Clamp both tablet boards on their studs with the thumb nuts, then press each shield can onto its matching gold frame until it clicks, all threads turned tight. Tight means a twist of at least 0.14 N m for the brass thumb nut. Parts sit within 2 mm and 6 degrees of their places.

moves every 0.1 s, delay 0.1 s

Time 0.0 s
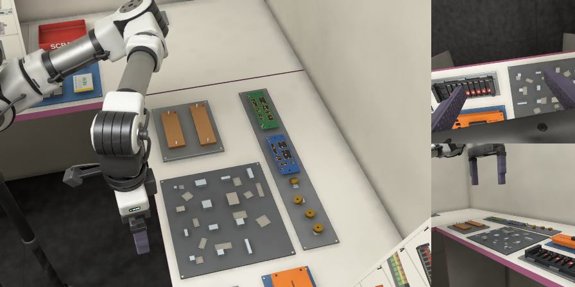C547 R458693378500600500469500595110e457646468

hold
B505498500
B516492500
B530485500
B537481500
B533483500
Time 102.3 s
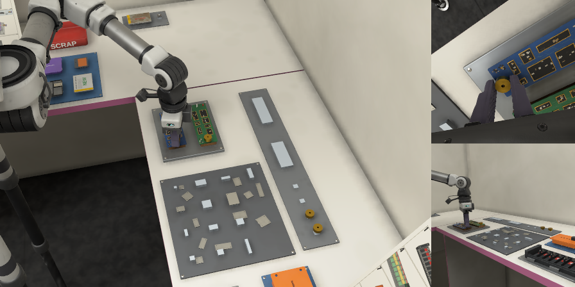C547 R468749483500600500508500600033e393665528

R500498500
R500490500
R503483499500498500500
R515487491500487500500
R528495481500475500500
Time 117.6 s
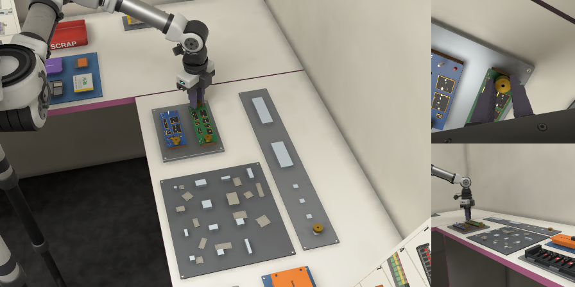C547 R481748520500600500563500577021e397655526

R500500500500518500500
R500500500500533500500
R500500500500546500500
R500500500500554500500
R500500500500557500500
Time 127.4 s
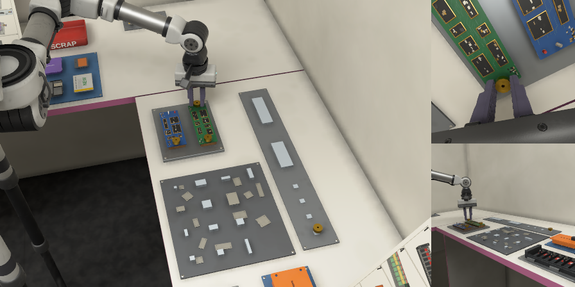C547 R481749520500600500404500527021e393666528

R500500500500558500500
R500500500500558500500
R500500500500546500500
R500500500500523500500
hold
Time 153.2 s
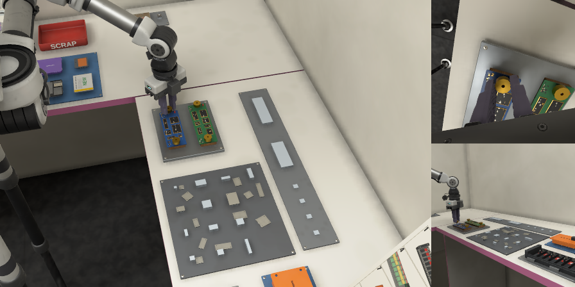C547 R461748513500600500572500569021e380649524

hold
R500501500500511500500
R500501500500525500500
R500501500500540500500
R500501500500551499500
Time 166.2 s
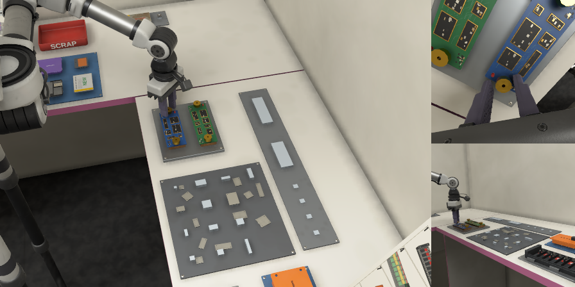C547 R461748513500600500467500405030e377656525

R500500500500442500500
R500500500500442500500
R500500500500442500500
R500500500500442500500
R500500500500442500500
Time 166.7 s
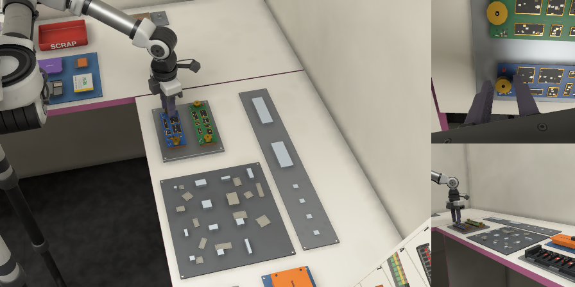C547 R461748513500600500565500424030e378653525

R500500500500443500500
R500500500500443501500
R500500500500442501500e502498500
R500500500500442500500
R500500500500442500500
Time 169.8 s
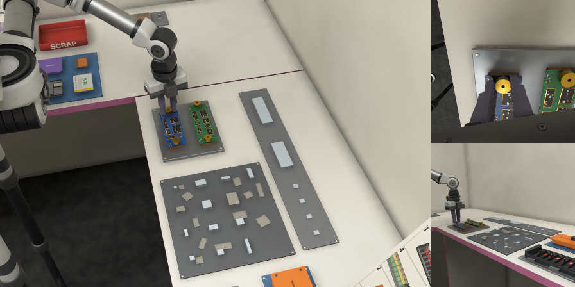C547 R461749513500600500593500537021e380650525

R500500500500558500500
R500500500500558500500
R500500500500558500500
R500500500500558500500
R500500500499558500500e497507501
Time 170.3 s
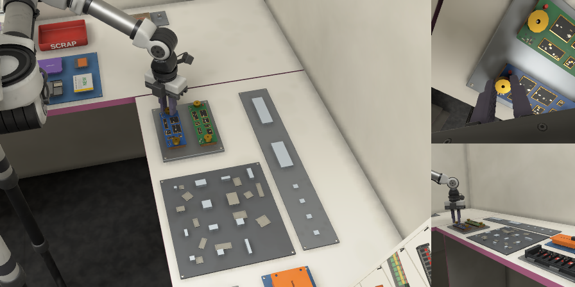C547 R461749513500600500572500431021e379653525

R500499500499558500500
R500499500499558499500
R500499500500558499500
R500499500500558500500
R500499500500558500500
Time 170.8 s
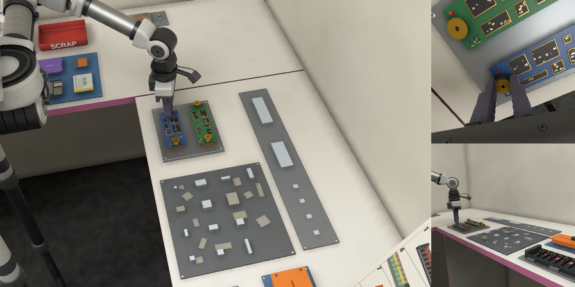C547 R461749513500600500487500401021e378655525

R500499500500558500500
R500499500500558500500
R500499500500558500500
R500499500500558500500
R500499500499558500500
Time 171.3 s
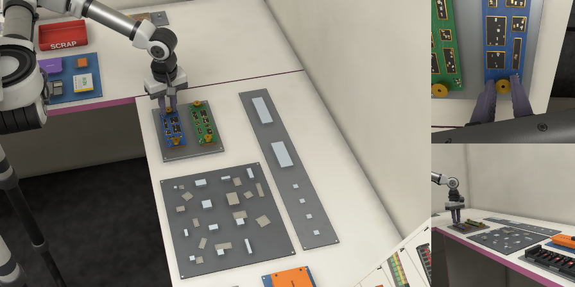C547 R461749513500600500408500462021e377656526

R500499500499558500500
R500499500500558500500
R500499500500558500500
R500499500500558499500
R501499500500558499500
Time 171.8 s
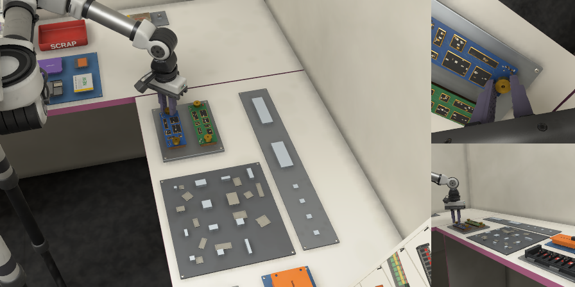C547 R460749513500600500420500560021e377658526

R501499500500545500500
R501499500500523500500
hold
hold
R501499500500500500510
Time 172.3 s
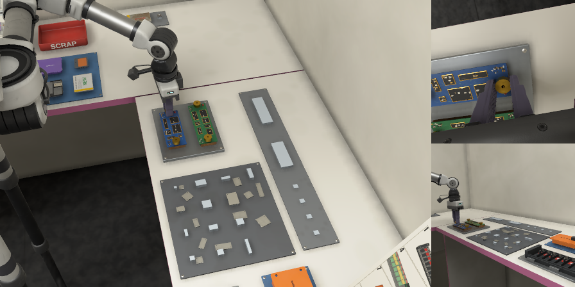C547 R460749513500600500471500596021e377658526

R501500500500500500509
hold
R500500500
R499500500500497500500
R500500500500487500500
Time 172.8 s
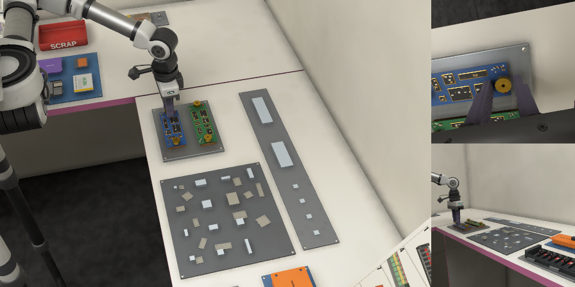C547 R461749513500600500471500596030e377658526

R500500500500475500500
R500500500500460500500e499501500
R500500500500449500500
R500500500500443500500
R500500500500442500500
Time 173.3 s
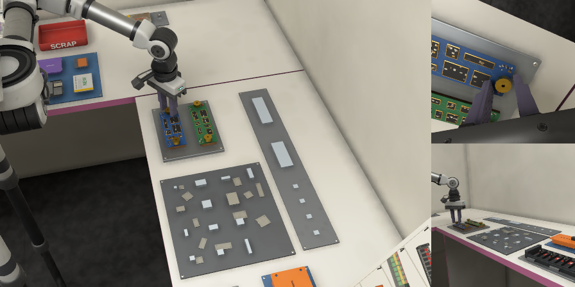C547 R461749513500600500419500559030e377658526

R500500500500442500500
R500500500500442500500e500500500
R500500500500442500500
R500500500500442500500
R500500500500442501500
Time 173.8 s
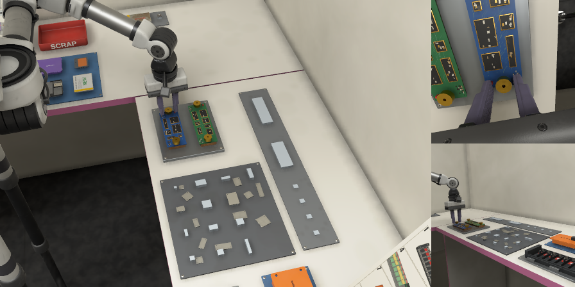C547 R461749513500600500413500450030e377657526

R500500500500442501500
R500500500500442500500
R500500500501442500500
R499500500500442500500e499500500
R500500500500442500500
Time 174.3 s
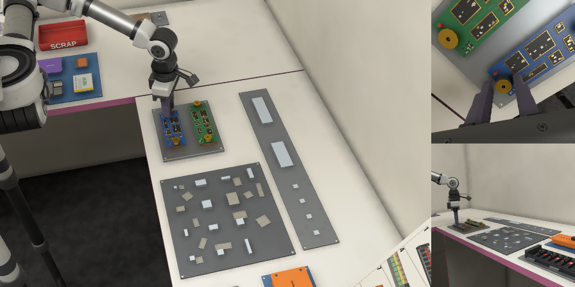C547 R461749513500600500489500401030e378655525

R500500500500442500500
R500500500500442500500
R500500500500442500500
R500500500500442501500
R500500500500443501500
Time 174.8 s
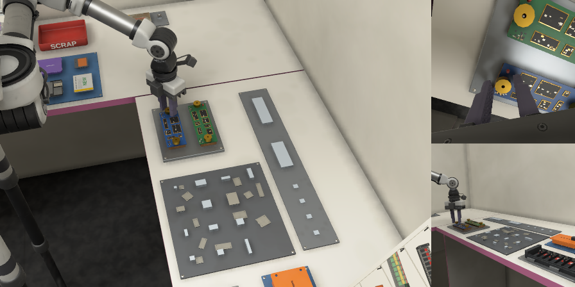C547 R461749513500600500586500450030e378653525

R500500500501442500500
R500500500501442500500
R500500500500442500500
R500500500500442500500
R500500500500446500500e501498499
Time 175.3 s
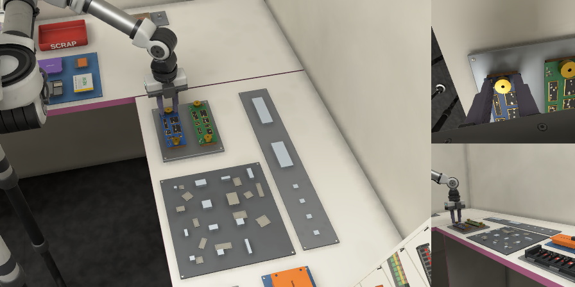C547 R461749513500600500587500549030e380650525

R500500500500466500500
R500500500500486500500
hold
hold
R500500500500501500471
hold
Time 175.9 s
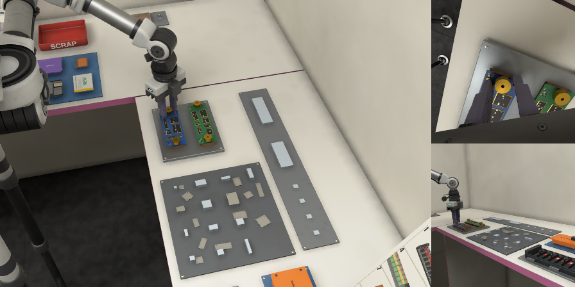C547 R461749513500600500568500574030e380650524

hold
hold
hold
hold
R500500500500502500500
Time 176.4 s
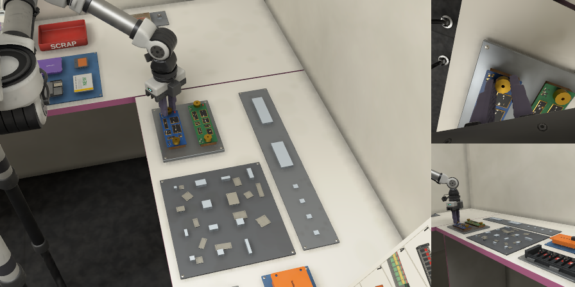C547 R461749513500600500568500573021e380650524

R500500500500513500500
R500500500500527500500
R500500500500542500500
R500500500500552500500
R500500500500557500500
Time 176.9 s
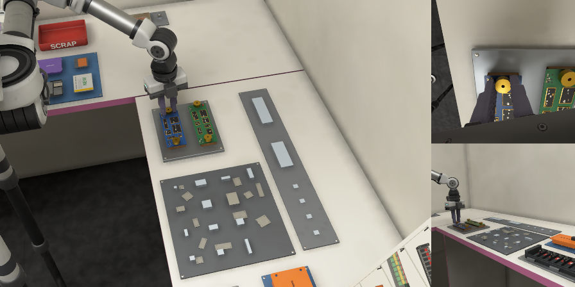C547 R461749513500600500593500536021e379651525

R500500500500558500500
R500500500500558500500
R500500500500558500500
R500500500500558500500
R500500500500558500500
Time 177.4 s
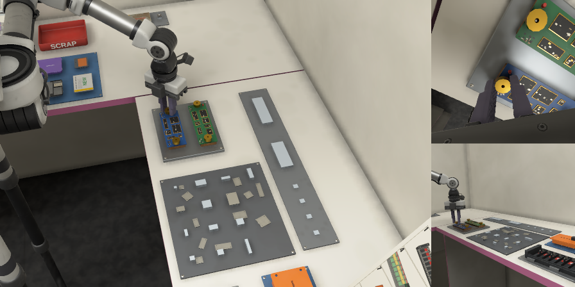C547 R461749513500600500571500430021e378653525

R500500500499558500500
R500499500499558500500
R500499500500558500500
R500499500500558500500
R500499500500558500500e498506501
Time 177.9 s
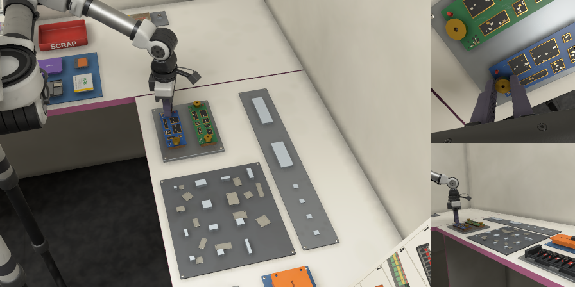C547 R461749513500600500485500401021e378655525

R500499500499558500500
R500499500499558500500
R500499500500558500500
R500499500500558500500
R500499500500558500500
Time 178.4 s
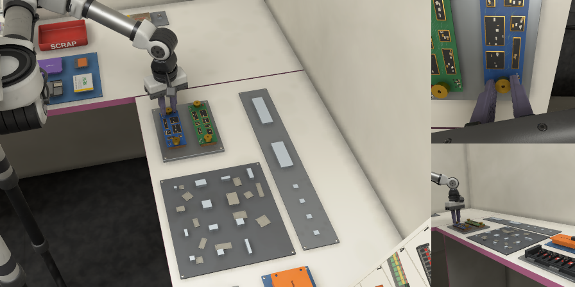C547 R461749513500600500407500463021e377657526

R500499500499558500500
R500499500499558500500
R500499500500558500500
R500499500500558499500
R500499500500558499500
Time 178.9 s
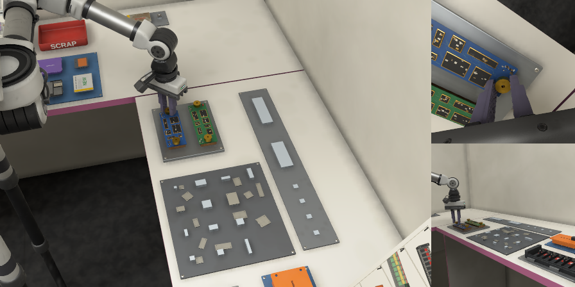C547 R461749513500600500422500562021e377658526

R500499500500554500500
R500499500500535500500
hold
hold
hold
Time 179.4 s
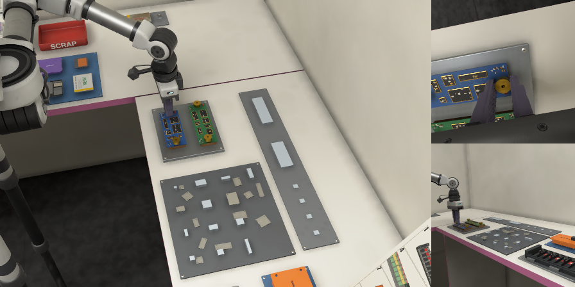C547 R461749513500600500472500596021e376659526

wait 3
R500498500
hold
hold
R500498500500500500510
R500499500500500500509
hold
hold
R500500500500494500500
R500500500500482500500
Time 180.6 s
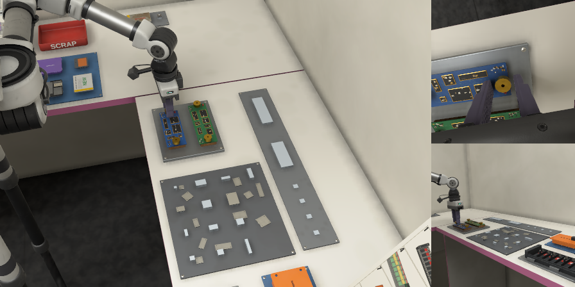C547 R461749513500600500471500596030e376658526

R500500500500467500500
R500500500500453500500e500501500
R500500500500445500500
R500500500500443500500
R500500500500443500500
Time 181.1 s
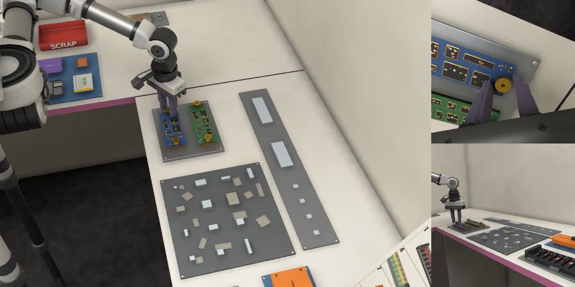C547 R461749513500600500420500560030e376658526

R500500500500442500500
R500500500500442500500
R500500500500442500500
R500500500500442500500
R500500500500442500500
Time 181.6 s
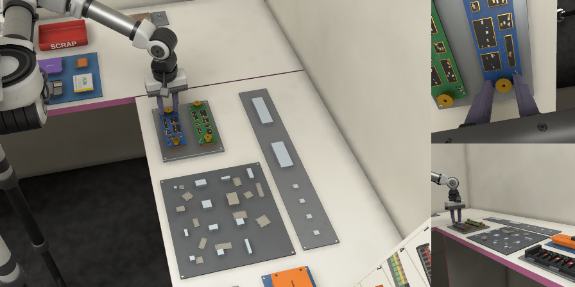C547 R461749513500600500408500462030e377657526

R500500500500442500500e499500500
R500500500500442500500
R500500500500442500500
R500500500500442500500
R499500500500442500500
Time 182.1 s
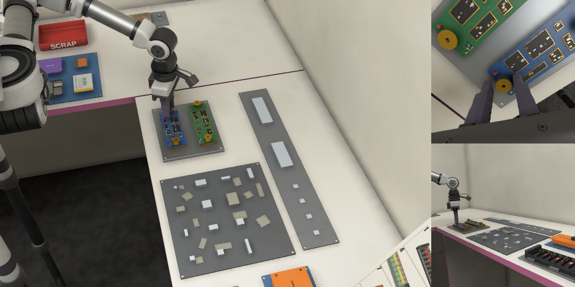C547 R461749513500600500497500400030e378655525

R499500500500442500500
R500500500500442500500
R500500500500442500500
R500500500500442500500
R500500500500442501500e502498500
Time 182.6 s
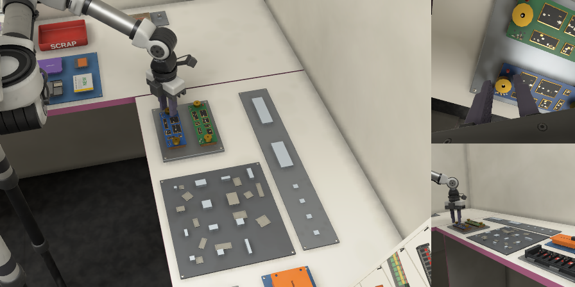C547 R460749513500600500585500448030e378652525

R500500500500442501500
R500500500500442500500
R500500500500442500500
R500500500500442500500
R500500500500455500500
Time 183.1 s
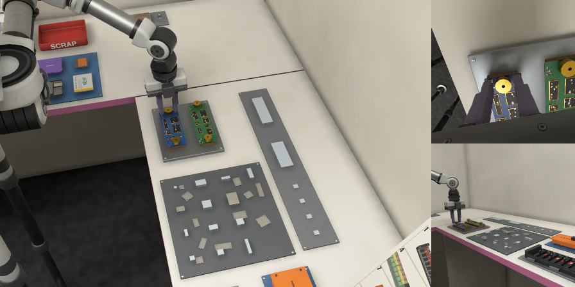C547 R460749513500600500592500538030e379651525

R500500500500477500500
hold
hold
hold
hold
hold
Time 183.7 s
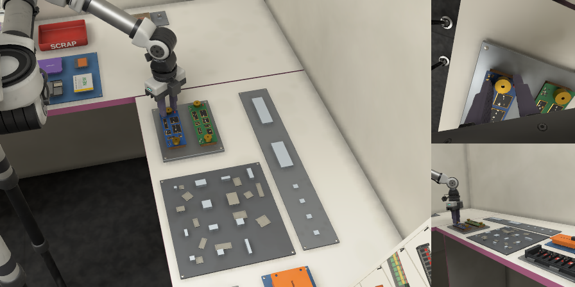C547 R461749513500600500569500572030e380649524

hold
hold
R500501500500500500471
hold
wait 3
R501499500
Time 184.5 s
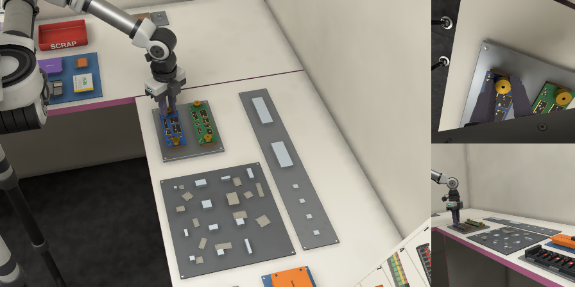C547 R460749513500600500569500572021e380650524

R501499500500506500500
R501499500500516500500
R501499500500530500500
R501499500500543500500
R501499500500551500500
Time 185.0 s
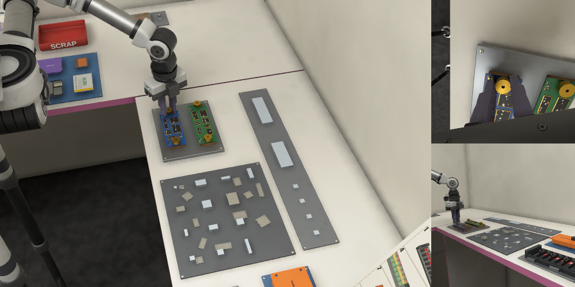C547 R460749513500600500588500548021e380651524

R500499500500554500500
R500499500500555500500
R500499500500555500500
R500499500500554499500
R500499500500554499500e496507501
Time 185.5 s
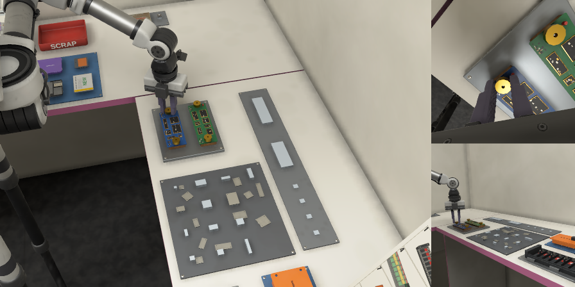C547 R461749513500600500593500464021e379652525

R500499500500554500500
R500499500500554500500
R500499500500554500500
R500499500500555500500
R500499500500555500500
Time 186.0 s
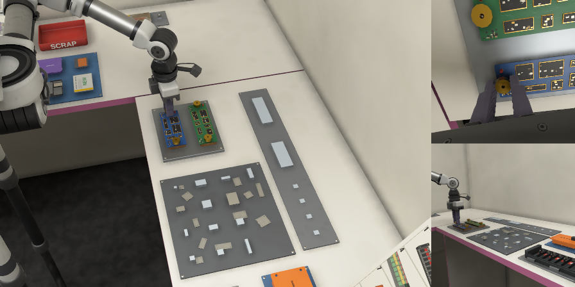C547 R461749513500600500513500401021e378655525

R500499500499554500500
R500499500499554500500
R500499500500554500500
R500499500500554500500
R500499501500554500500
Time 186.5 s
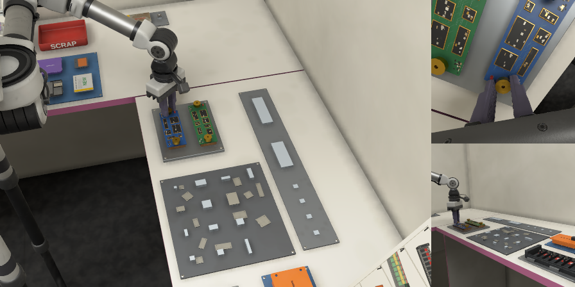C547 R461749513500600500431500427021e378656526

R500499501500554500500
R500499501500554500500
R500499501500554500500
R500499501500554500500
R500499501500555500500
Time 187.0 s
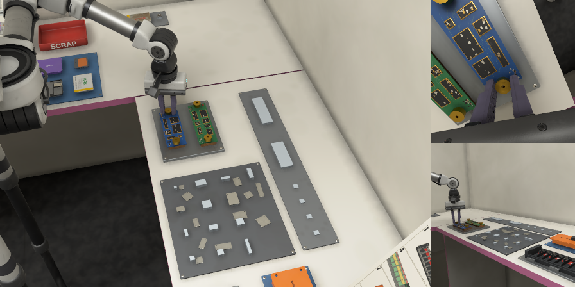C547 R460749513500600500403500525021e377657526

R501499501500555500500e497506501
R501499501500543500500
R501499500500522499500
R500499500
R500499500500502500500
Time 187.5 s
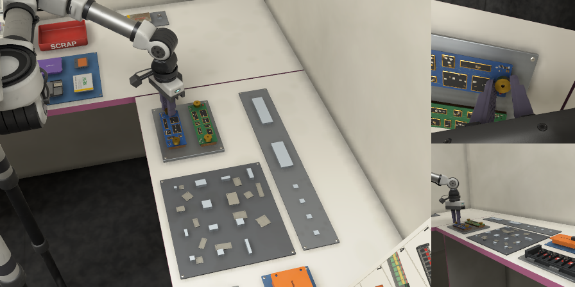C547 R461749513500600500440500580021e376659526

hold
hold
R500499500500518500500
R500500500500532500500
R500500500500526500500
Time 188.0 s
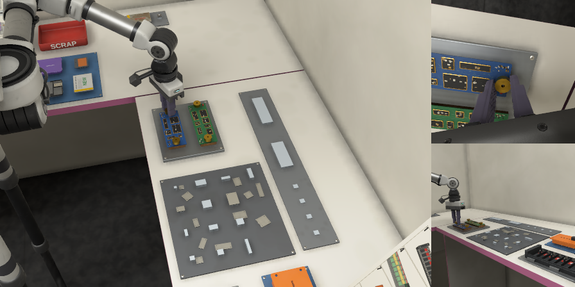C547 R461749513500600500454500589021e376659526

hold
hold
hold
R499500500500500500512
hold
hold
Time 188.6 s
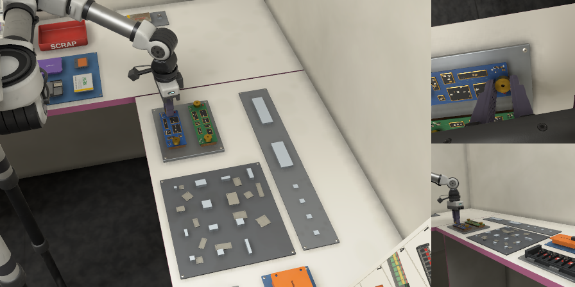C547 R461749513500600500469500595021e376659526

hold
hold
hold
R501498500
R500494500
R500490500
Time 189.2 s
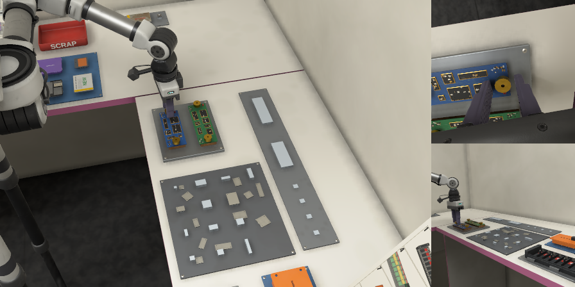C547 R461749513500600500469500595033e376659526

R500487500
R500489499
R500495500
hold
hold
